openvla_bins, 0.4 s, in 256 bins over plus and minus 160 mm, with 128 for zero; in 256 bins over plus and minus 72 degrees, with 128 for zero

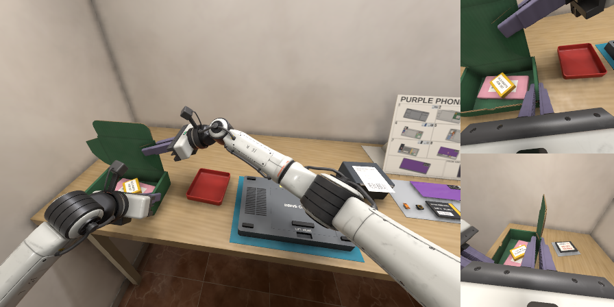R -262 -12 571, -93 19 32, 15 -61 78, 9. L -239 137 558, 9 13 99, 99 9 -10, 10. Base. Head -8 38. Camera 500, 0 -79 -61

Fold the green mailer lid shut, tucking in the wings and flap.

128 128 128 128 127 128 12 128 128 128 128 128 128 51 128 128 128 128 128
